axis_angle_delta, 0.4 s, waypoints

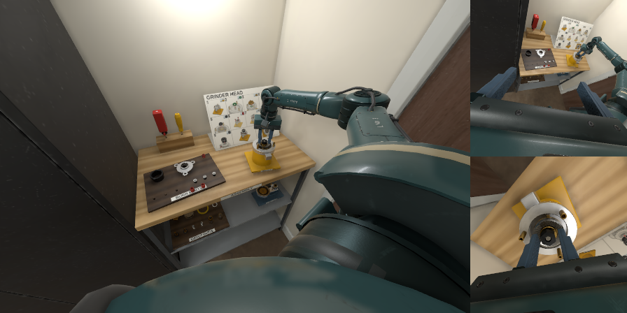R 479 -530 136, 0 0 -100, 69 73 0, 34. L 295 182 587, 54 -59 -60, -60 -77 21, 110. Base. Head -38 42. Camera 95 -52 572, 58 -46 -67, -62 -78 0

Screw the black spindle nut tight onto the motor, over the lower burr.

right position: 0.0 0.0 0.0; rotation: -0.02 0.02 -1.00 0.2; gripper: 1.5
